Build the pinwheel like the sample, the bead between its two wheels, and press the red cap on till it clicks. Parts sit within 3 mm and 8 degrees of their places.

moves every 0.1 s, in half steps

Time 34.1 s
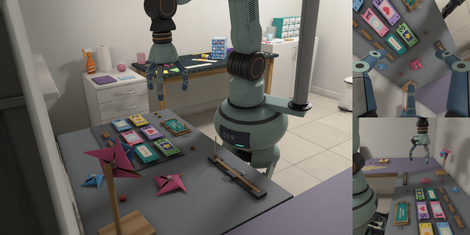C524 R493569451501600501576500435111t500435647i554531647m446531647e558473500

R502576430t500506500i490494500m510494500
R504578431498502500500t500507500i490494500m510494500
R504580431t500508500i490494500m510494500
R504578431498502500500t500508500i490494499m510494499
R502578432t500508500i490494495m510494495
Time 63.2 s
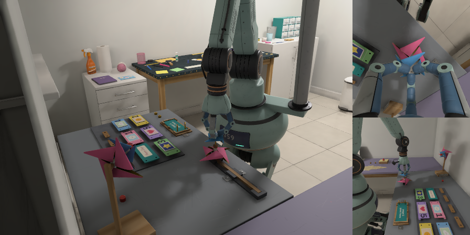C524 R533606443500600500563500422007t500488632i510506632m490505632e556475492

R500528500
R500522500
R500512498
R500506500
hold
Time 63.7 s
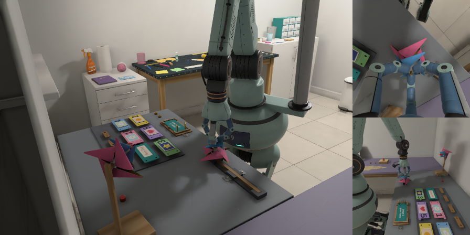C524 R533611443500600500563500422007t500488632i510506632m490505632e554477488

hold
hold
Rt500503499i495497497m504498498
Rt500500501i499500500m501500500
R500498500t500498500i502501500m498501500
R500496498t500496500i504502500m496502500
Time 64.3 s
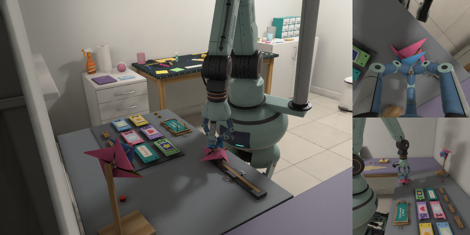C524 R533611443500600500563500422009t500487633i511507633m489506633e554477488

R498488496t500489500i509505500m491505500
R493480491t500489500i510506500m490506500
R476480474t500493500i507504500m493504500
R454488456
R435498442
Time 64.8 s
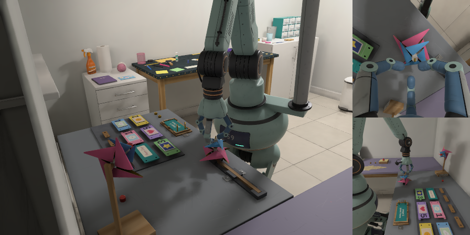C524 R528607438500600500562500422031t500476633i521512633m480511632e553478487

R424506434
R418512435
R418516437
R416518439
R416518441
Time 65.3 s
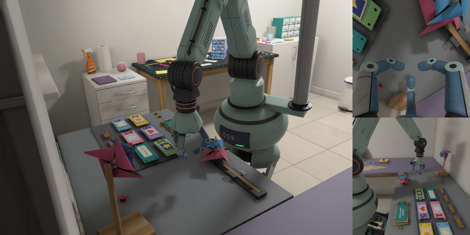C524 R508610422501600500563500422032t500477633i521512633m479511632e541488472

R417518443
R415520443500502502500
R413522445
R411524450
R410524454
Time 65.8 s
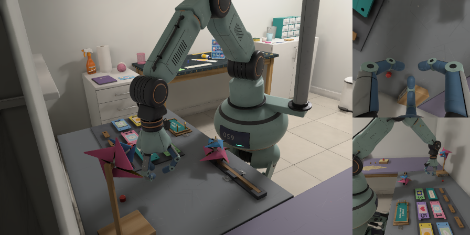C524 R483616405501600501562500421032t500477633i521512633m479511632e527504460

R410524458
R419522469
R434518482
R453512494
R470508501
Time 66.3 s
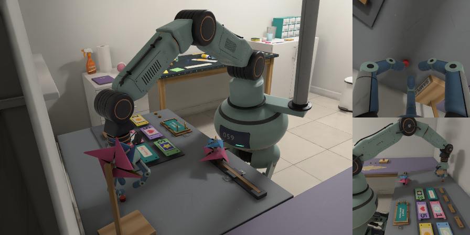C524 R463621398501600501562500421032t500477633i521512633m479511632e517521455

R484504501
R492500501
hold
hold
hold
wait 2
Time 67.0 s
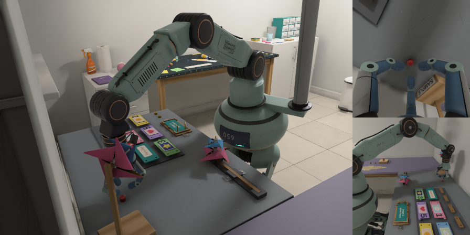C524 R461621398500600500562500421032t500477633i521512633m479511632e515523455

R498524498t500503499i498499499m502499499
R494544499t500505499i495497498m505498498
R496544498t500502500i499499500m501500500
R498530498t500502500i497498499m503498499
R500518500t500498501i501500501m499500501
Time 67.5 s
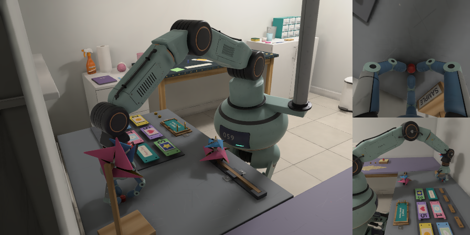C524 R460630398500600500562500421025t500480632i518510632m482510632e514528453

R500508500
hold
hold
R500500500
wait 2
Rt500506500i496498501m504498501
hold
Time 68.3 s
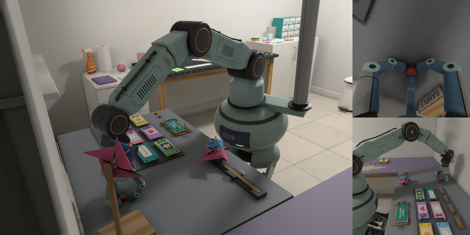C524 R460631398500600500562500421023t500481633i517510633m483510633e514528453

Ri496498500m504498500
Rt500504500i495497500m505497500
Rt500504500i495497500m505497500
Rt500501500i498499500m501500500
Rt500501498i496498497m503498497
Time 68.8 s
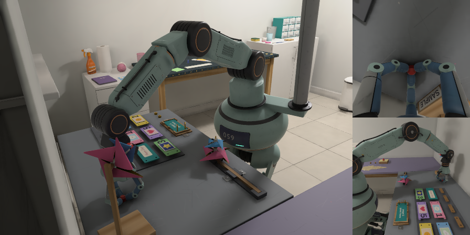C524 R460630398500600500562500421015t500485633i514508634m486508634e514528453

Rt500504496i493496494m507496494
Rt500506495i491495492m510495492
hold
R500496500t500505497i492496494m508496495
R500488500i492496495
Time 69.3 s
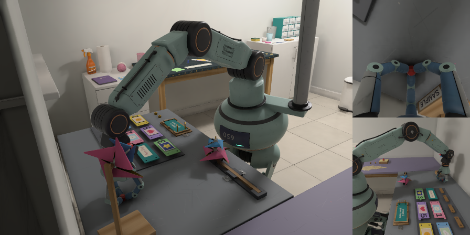C524 R460630398500600500562500421013t500486631i513507632m487507631e514528453

R504476502
R508460505
R521446512
R536440523
R555438533
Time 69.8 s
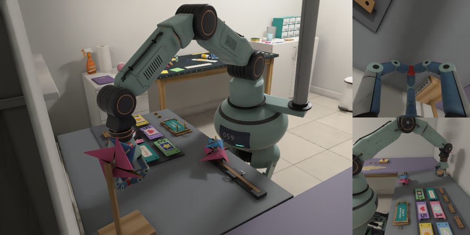C524 R466617401500600500562500421013t500486632i513507632m487507632e518517457

R568444542
R579452549
R585462553
R587470555
R589476554
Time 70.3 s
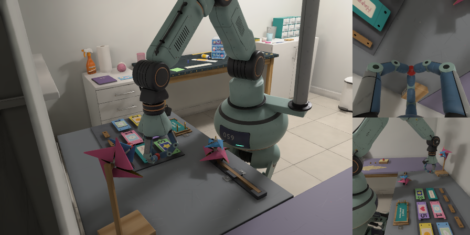C524 R488606416499600500562500421013t500486632i513507632m487507632e532495468

R589480554
R591484554
R591488554500498498500
R591492554
R589496556
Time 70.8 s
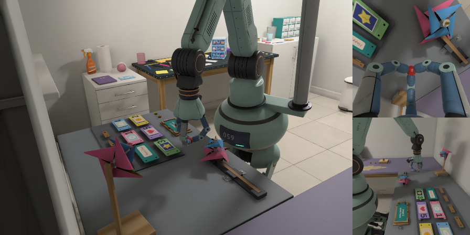C524 R513603431499600499563500422013t500486632i513507632m487507632e547481482

R589498556
R583502551
R568504540
R551506530
R532506519
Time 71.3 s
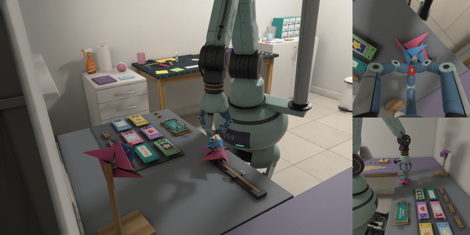C524 R531604442499600499563500422013t500486632i513507632m487507632e556475492

R519504512
R508502505
hold
hold
hold
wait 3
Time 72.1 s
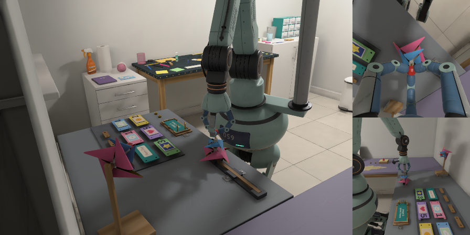C524 R533604443500600500563500422013t500486632i513507632m487507632e557475493

R500504500
R502508500
R502510500
R500510500
R500512500
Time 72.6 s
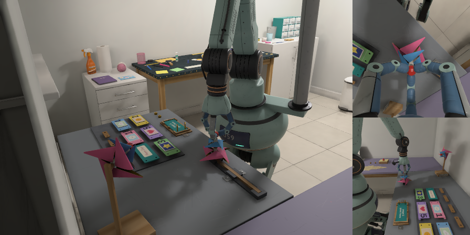C524 R533607443500600500563500422013t500486632i513507632m487507632e556475492

R500514500
hold
hold
hold
Rt500503498i494496496m506497497
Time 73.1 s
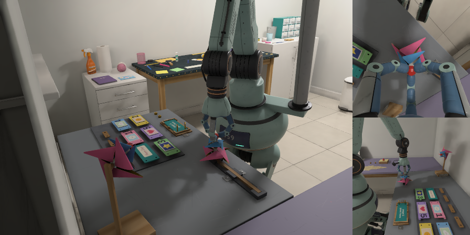C524 R533608443500600500563500422013t500486631i513507632m487507632e555476490

R500500500t500501499i498499499m502499499
R500498500t500499500i501501500m499500500
R500496500t500497500i503502500m497502500
R500490500t500495500i504503500m496503500
R500482500t500493501i505503500m495504500
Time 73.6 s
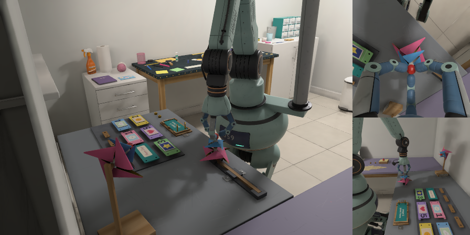C524 R533607443500600500563500422019t500483632i515508632m485508632e556475491

R500482500t500495500m496503500
R500484500t500498500
hold
hold
hold
Rt500505501i496498501m504498501
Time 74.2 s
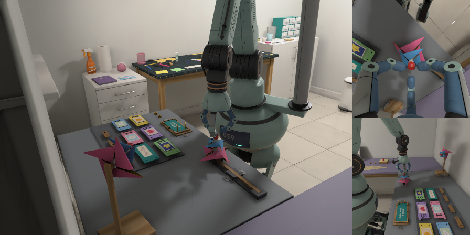C524 R533604443500600500563500422028t500478632i519511632m481511632e557475494

hold
Rt500505500i496498500m504498500
Rt500504500i495497500m505497500
Rt500504500i495497500m505497500
Ri495497500
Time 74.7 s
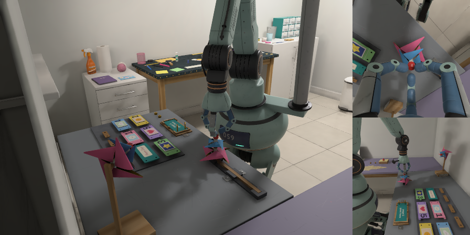C524 R533604443500600500563500422015t500485633i513508633m487508633e557475494

Rt500504500i495497500m505497500
Rt500504500i495497500m505497500
Rt500505500i495497500m505497500
Rt500505500i495497499m505497499
Rt500505500i496498499m505497499
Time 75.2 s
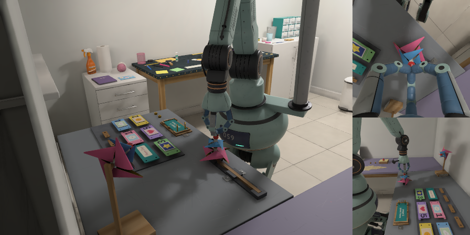C524 R533604443500600500563500422002t500491633i507504634m492505633e557475494

Rt500501499i498499498m502499498
R500502500t500503498i495497497m504497497
R500506500m505497497
R500510500
R500514500
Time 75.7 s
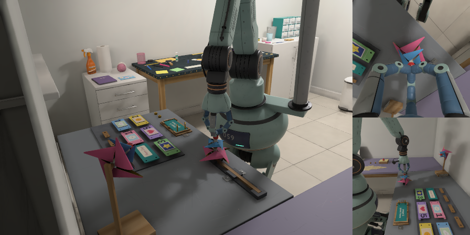C524 R533604443500600499563500422000t500492633i506503633m494504633e557475493

R500520500t500505497i492496495m507496495
R500526500t500510493i486492489m514492489
R500532502t500515489i480489482m519488482
R500534502t500515490m519488483
R500534502t500514492i481489485m518489486
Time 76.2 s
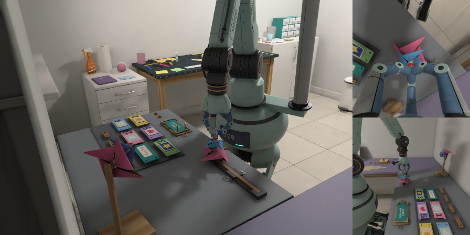C524 R533606443500600499563499422000t500494630i506503630m495504630e556475492

Rm518489486
R500528502
R500522502
R498514502t500513492
R498506502m518489485
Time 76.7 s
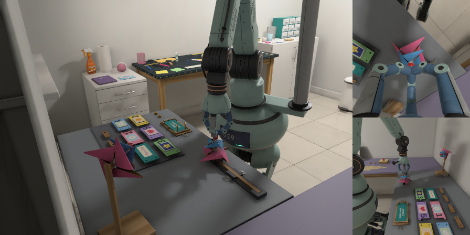C524 R533605443500600499563499422000t500494631i506503631m495504631e556475493

R500504500
hold
Ri481489483
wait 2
R500500502t500510492i484491486m515491486
R500490502t500497499i498499495m501499495
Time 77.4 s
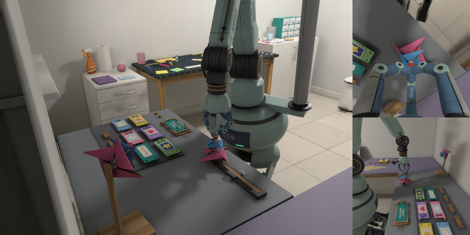C524 R533605443500600499563500422000t500494631i506502632m495503632e557475493

R500474500t500483501i514509500m485508500
R500458500t500478502i518512501m484509501
R500436500t500481503i519512502m481511503
R500420500t500489501
R500420500t500496500
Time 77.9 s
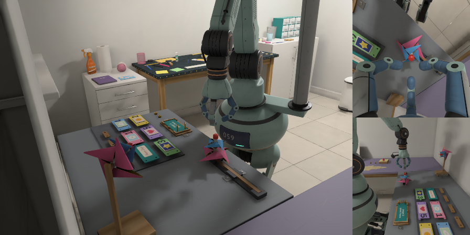C524 R533591443500600499562500422040t500471633i524514632m477513633e562472503

R500432500
R500450498
R500468500
R500484500
hold
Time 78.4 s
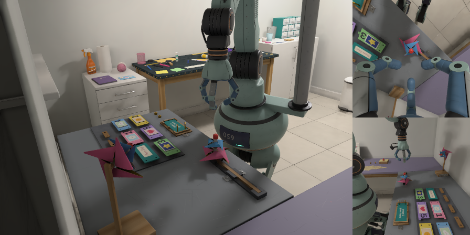C524 R533579443500600499562500422045t500470633i526515632m474515633e566471510

hold
hold
hold
hold
hold
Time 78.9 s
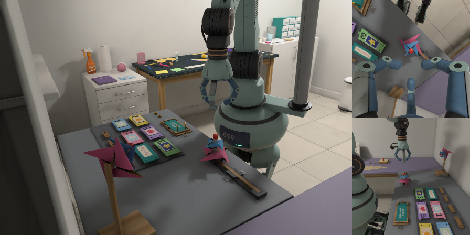C524 R533579443500600500562500422045t500470633i526515632m474515633e565471510

hold
hold
hold
hold
hold
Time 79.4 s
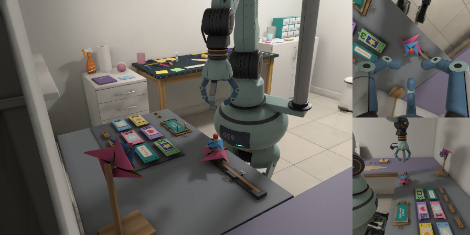C524 R533579443500600500562500422045t500470633i526515632m474515633e565471510

done
